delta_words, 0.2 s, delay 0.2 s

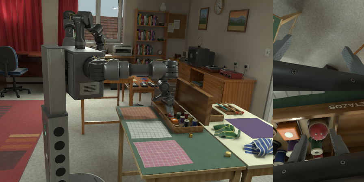R 264 570 1534, 32 94 12, -35 0 94, 48. L -290 325 1962, 0 100 0, -51 0 86, 110. Base. Camera 642, 1 27 96, 100 -5 0

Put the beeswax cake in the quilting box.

R right 24 up 44 near 57 cw 2 L right 0 B500500500
